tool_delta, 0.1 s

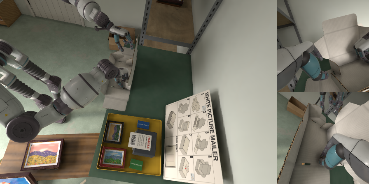R -1 820 538, 19 96 -18, 53 6 85, 0, tips 21 39 153, 26 57 151, 8 57 79. L 8 740 788, 41 81 -42, -85 50 13, 33, tips 21 -21 153, 22 -95 154, 9 -54 93. Base. Camera 1692, 11 86 50, 99 -12 0

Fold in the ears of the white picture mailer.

R505499521500501500500t502515496i501497499m500499500 L504478496513490505501t500500500i500500501m500500500 B500500500
